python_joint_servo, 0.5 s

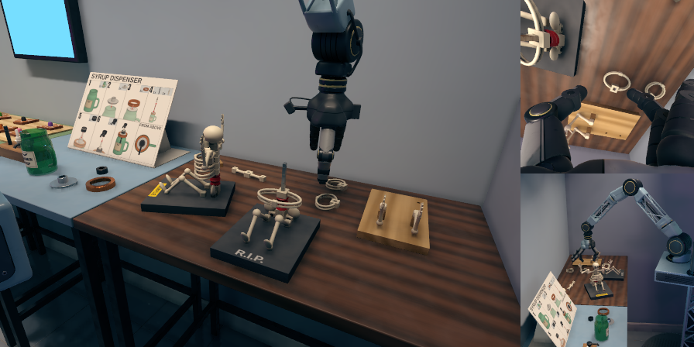R joints 15 42 11 96 -11 42 -27, 764 -87 116, 1 0 -100, 87 49 1, 70, tips 0 -48 175, 30 123 159, 0 46 178, -30 125 157. Torso joints 569. Camera 135 -423 380, 70 60 -38, 66 -75 3
arm.servo_j([0.265, 0.735, 0.200, 1.676, -0.199, 0.740, -0.479])
arm.gripper.move(0.070)
arm.move_thumb(0.000, -0.048, 0.175)
arm.move_index(0.030, 0.123, 0.159)
arm.move_middle(0.000, 0.046, 0.178)
arm.move_ring(-0.030, 0.125, 0.157)
torso.move(0.569)

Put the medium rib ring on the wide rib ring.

arm.servo_j([0.376, 0.826, 0.374, 1.600, -0.395, 0.782, -1.109])
arm.gripper.move(0.071)
arm.move_thumb(0.000, -0.048, 0.176)
arm.move_index(0.030, 0.125, 0.157)
arm.move_ring(-0.030, 0.124, 0.157)
